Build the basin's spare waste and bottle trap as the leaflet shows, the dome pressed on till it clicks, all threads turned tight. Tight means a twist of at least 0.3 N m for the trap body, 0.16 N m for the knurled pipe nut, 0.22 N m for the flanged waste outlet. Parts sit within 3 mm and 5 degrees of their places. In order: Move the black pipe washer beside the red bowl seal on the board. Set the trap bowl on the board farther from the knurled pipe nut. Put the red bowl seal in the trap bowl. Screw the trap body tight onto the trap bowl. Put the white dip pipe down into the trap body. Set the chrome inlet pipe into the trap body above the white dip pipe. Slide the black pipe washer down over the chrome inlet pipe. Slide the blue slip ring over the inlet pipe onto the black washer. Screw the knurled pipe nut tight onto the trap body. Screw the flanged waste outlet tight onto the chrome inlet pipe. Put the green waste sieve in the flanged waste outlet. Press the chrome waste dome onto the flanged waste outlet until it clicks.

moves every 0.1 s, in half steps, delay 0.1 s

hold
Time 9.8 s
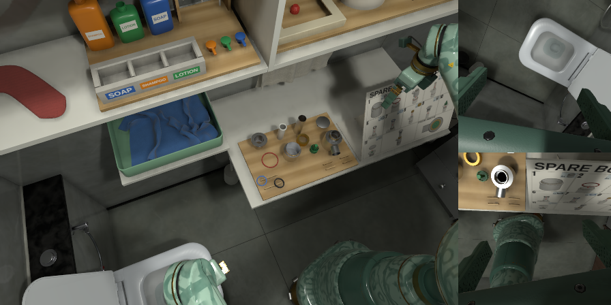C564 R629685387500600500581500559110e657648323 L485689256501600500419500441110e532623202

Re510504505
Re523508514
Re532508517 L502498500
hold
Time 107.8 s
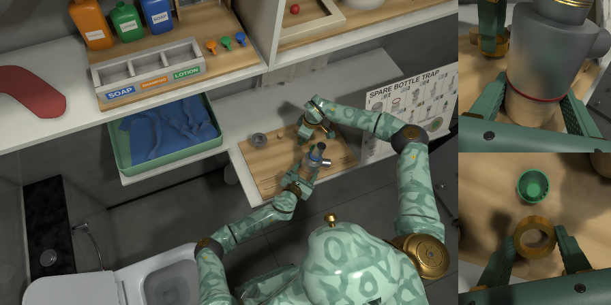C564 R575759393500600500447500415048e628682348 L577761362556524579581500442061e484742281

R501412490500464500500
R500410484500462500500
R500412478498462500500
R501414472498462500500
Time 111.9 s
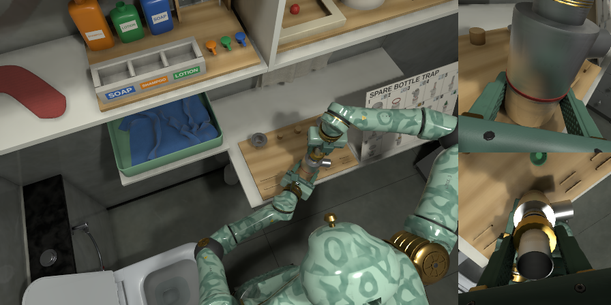C564 R576730361500600499600500490048e643661340 L577761362556524579581500442061e484742281

R500518498
hold
hold
R500502498500546500500
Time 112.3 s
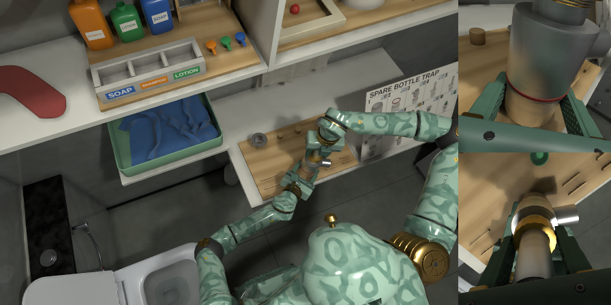C564 R576733361500600500600500490048e643662340 L577761362556524579581500442061e484742281

R500502498500594500500
R500502498500612500500
R500502498500614500500
R500502498500614500500e502510502
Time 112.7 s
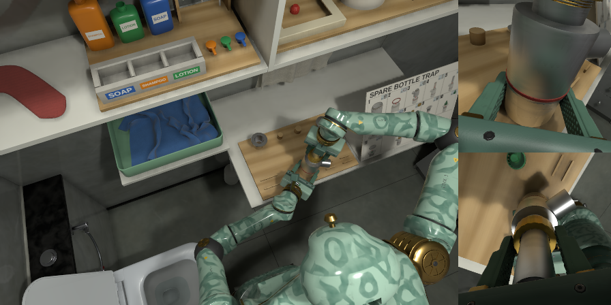C564 R576734361500600500574500433048e644665340 L577761362556524579581500442061e484742281

R500502498498614500500
R500502498498614500500
R500502498500614500500
R500502498500614500500e500508502
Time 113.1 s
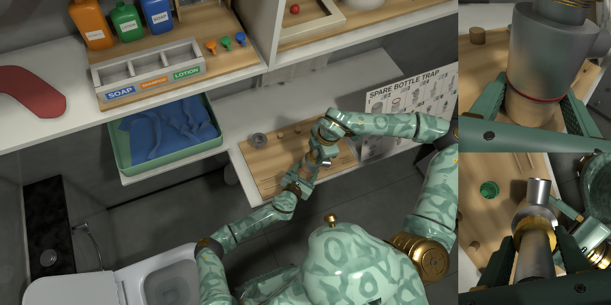C564 R576734361500600500500500400048e644667341 L577761362556525579581499442061e484742282

R500502498498614500500
R500502498498614500500
R500502498500614500500
R500502498500614500500
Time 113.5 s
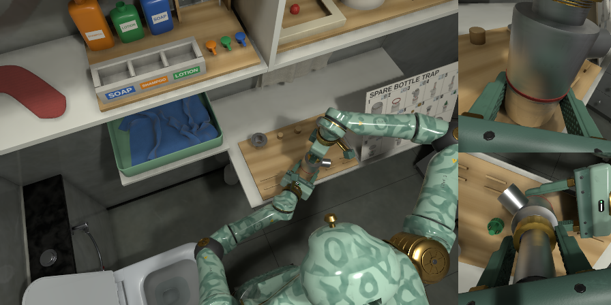C564 R576734361500600500426500433048e645669341 L577761362556525579581499442061e484742282

R500502498500614500500
R500502498500614502500e504512500
R500502498500614500500
R500502498498614500500
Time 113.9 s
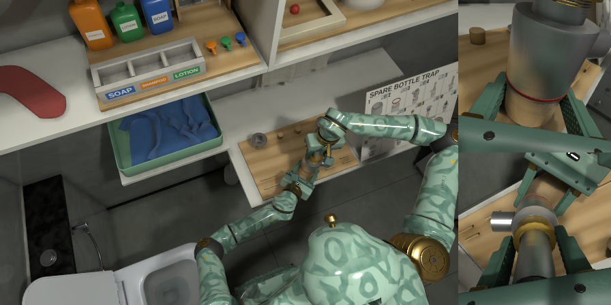C564 R576734361500600500400500510048e645671342 L577761362556525579581500442061e484742281

R500502500498614500500
R500502500500616500500
R500502498500614500500
R500502498500614500500e504514500
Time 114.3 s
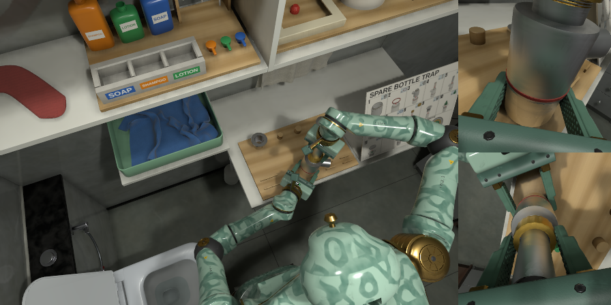C564 R576734361500600500441500581048e645675342 L577761362556525579581500442061e484742282

R500502498500614500500
R500502498500614500500
R500502498500606500500
R500502498500568500500
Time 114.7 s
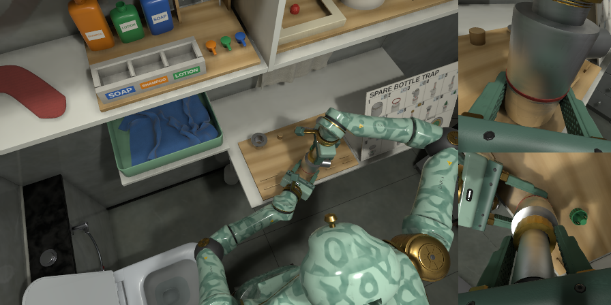C564 R576734361500600500519500598048e646678342 L577761362556524579581500442061e484742281

R500502498500526500500
hold
hold
R500502498498458500510
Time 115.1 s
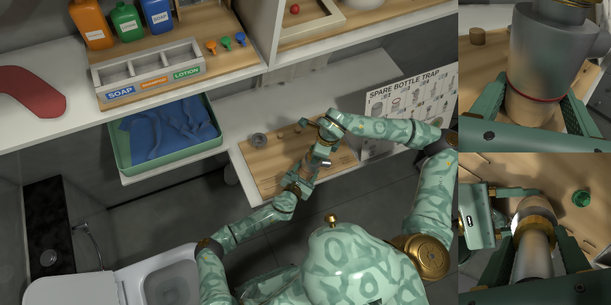C564 R576734361500600500538500592048e646679342 L577761362556524579581500442061e484742281

R500502498498414500500e502484498
R500500500500396500500
R500498500500394500500
R500498498500394500500
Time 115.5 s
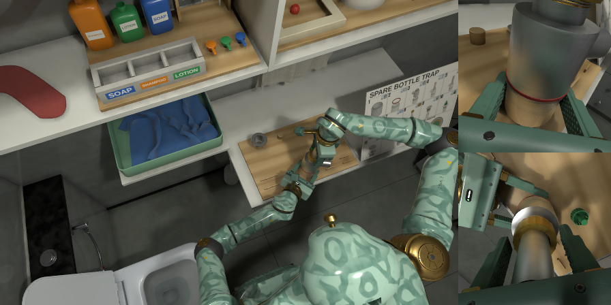C564 R576734361500600499480501598058e645676342 L577761362556525579581500442061e484742281

R500498498500394500500
R500498498500394500500
R500498500500394500500
R500498500500396502500e502482496
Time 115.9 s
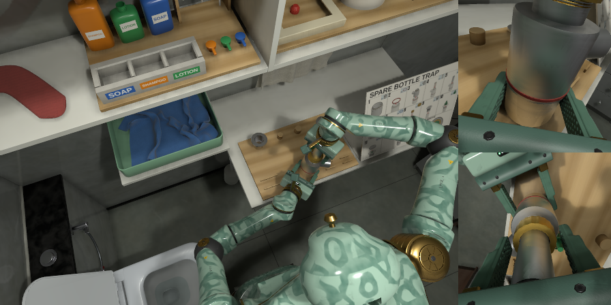C564 R576734361500600499416501555058e645673342 L577761362556525579581500442061e484742281

R500498498500396502500
R500498498502394500500
R500498498502394500500
R500498498500394500500
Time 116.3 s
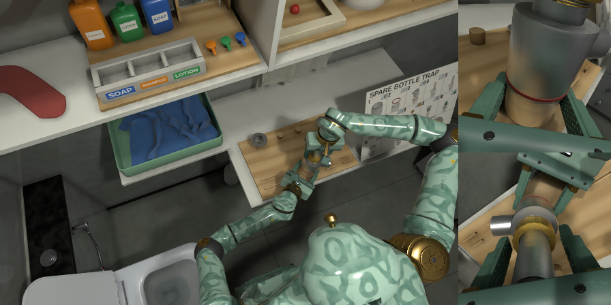C564 R576734361500600500402500480058e645670341 L577761362556525579581500442061e484742281

R500498500500394500500
R502500500500396500500
R502498498500394500500
R500498498500394500500
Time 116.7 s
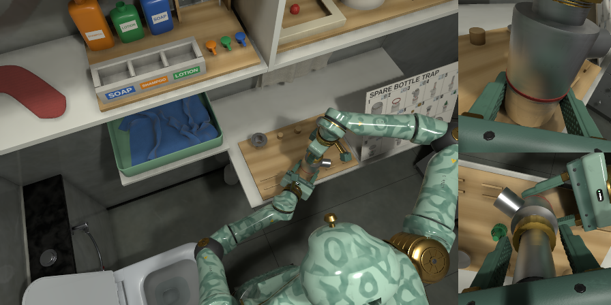C564 R576734361500600499444499417058e645668341 L577761362556525579581500442061e484742282

R500498500500394500500e498482500
R500498500500394500500
R500498498500396500500
R500500498500396500500
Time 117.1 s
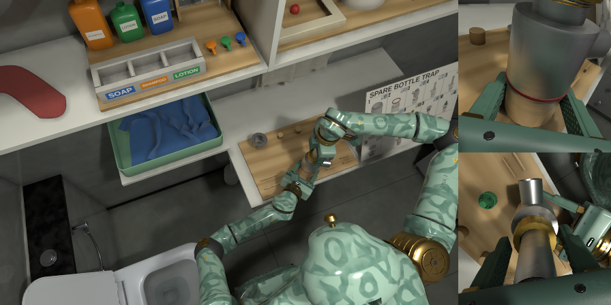C564 R576734361500600499519499402058e644665341 L577761362556525579581500442061e484742281

R500498500500394500500
R500498500500394500500
R500498498500394500500
R500498498500394500500
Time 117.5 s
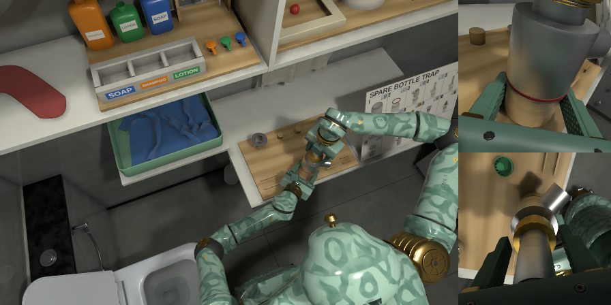C564 R576734361500600500583500444058e643664340 L577761362556525579581500442061e484742281

R500498498500394500500
R500500500500396500500
R500500500500402500500e496488498
R500498500500438500500
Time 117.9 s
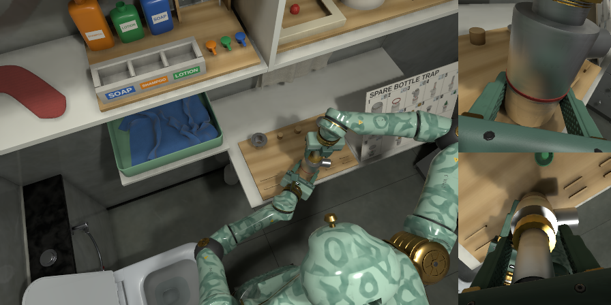C564 R576734361500600500598501518058e643662340 L577761362556525579581500442061e484742282

hold
R500498498500496500500
hold
hold
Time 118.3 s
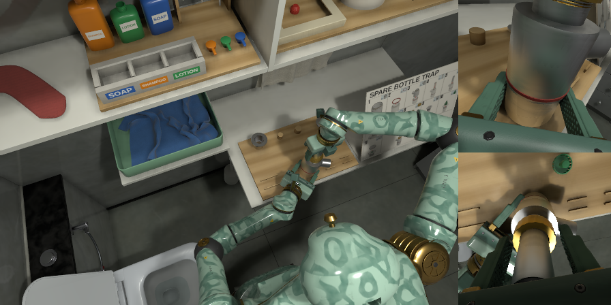C564 R576734361499600499593501536058e643661340 L577761362556525579581500442061e484742282

R500500500500544500460
R500500498500588500460
R500500498500606500460
R500500498500606500490
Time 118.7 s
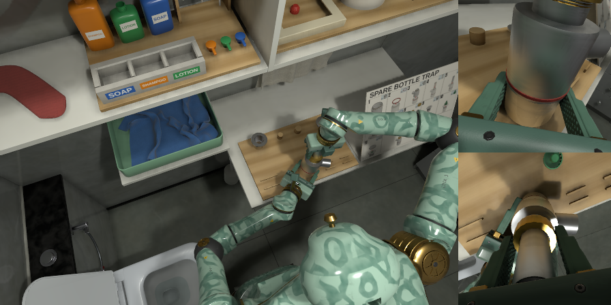C564 R576734361500600500600500496049e643663340 L577761362556524579581500442061e484742281

R500500498500606500490
R500500498500606500490
R500500498500606500500e498504502
R500500498500606500500
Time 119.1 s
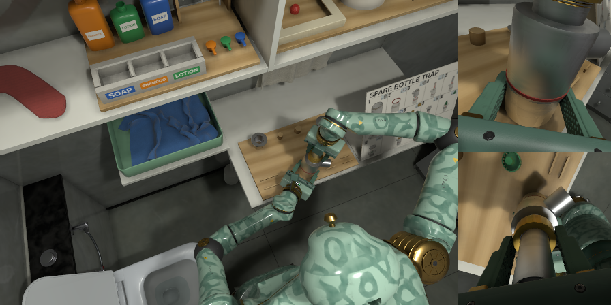C564 R576734361500600500568500427049e644664340 L577761362556524579581500442061e484742281

R500500498500606500500
R500500498498606500500
R500500498498606500500
R500500498500604500500
